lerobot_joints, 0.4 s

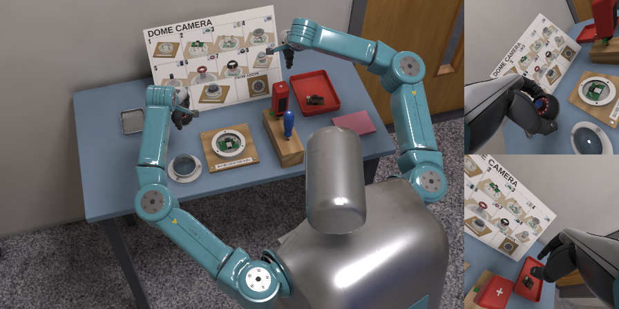R joints 123 32 -88 79 70 -95 70, 637 -226 262, 0 0 -100, 89 -46 0, 10, tips 15 29 124, 15 64 126, 6 44 74. L joints 107 24 -75 62 86 -70 0, 678 117 193, 0 0 -100, -78 62 0, 55, tips 15 -11 124, 24 -82 126, 6 -81 125. Torso joints 224. Base. Camera -343 524 1487, 51 -28 -81, -53 -85 -4
{"right_j1.pos": 123.1, "right_j2.pos": 31.9, "right_j3.pos": -88.4, "right_j4.pos": 78.8, "right_j5.pos": 70.1, "right_j6.pos": -94.9, "right_j7.pos": 69.7, "right_grip.pos": 11, "right_thumb_x.pos": 15.0, "right_thumb_y.pos": 28.9, "right_thumb_z.pos": 124.3, "right_index_x.pos": 15.1, "right_index_y.pos": 64.4, "right_index_z.pos": 125.7, "right_middle_x.pos": 6.1, "right_middle_y.pos": 43.7, "right_middle_z.pos": 74.1, "left_j1.pos": 106.8, "left_j2.pos": 23.5, "left_j3.pos": -74.7, "left_j4.pos": 61.6, "left_j5.pos": 85.9, "left_j6.pos": -70.4, "left_j7.pos": -0.4, "left_grip.pos": 58, "left_thumb_x.pos": 15.5, "left_thumb_y.pos": -11.0, "left_thumb_z.pos": 124.4, "left_index_x.pos": 23.9, "left_index_y.pos": -81.9, "left_index_z.pos": 125.8, "left_middle_x.pos": 6.0, "left_middle_y.pos": -80.9, "left_middle_z.pos": 124.9, "t1.pos": 224.4, "forward.pos": 0.0, "left.pos": 0.0, "turn_left.pos": 0.0}

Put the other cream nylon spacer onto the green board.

{"right_j1.pos": 117.6, "right_j2.pos": 42.2, "right_j3.pos": -92.1, "right_j4.pos": 83.8, "right_j5.pos": 66.1, "right_j6.pos": -87.8, "right_j7.pos": 70.2, "right_grip.pos": 11, "right_thumb_x.pos": 15.1, "right_thumb_y.pos": 28.7, "right_thumb_z.pos": 124.3, "right_index_x.pos": 14.8, "right_index_y.pos": 64.8, "right_index_z.pos": 125.7, "right_middle_x.pos": 6.1, "right_middle_y.pos": 43.6, "right_middle_z.pos": 74.1, "left_j1.pos": 106.8, "left_j2.pos": 23.4, "left_j3.pos": -74.8, "left_j4.pos": 61.4, "left_j5.pos": 86.0, "left_j6.pos": -70.4, "left_j7.pos": -0.5, "left_grip.pos": 42, "left_thumb_x.pos": 15.8, "left_thumb_y.pos": -26.3, "left_thumb_z.pos": 123.3, "left_index_x.pos": 23.0, "left_index_y.pos": -74.6, "left_index_z.pos": 125.1, "left_middle_x.pos": 6.0, "left_middle_y.pos": -72.3, "left_middle_z.pos": 123.3, "t1.pos": 224.9, "forward.pos": -0.1, "left.pos": -0.1, "turn_left.pos": 0.0}
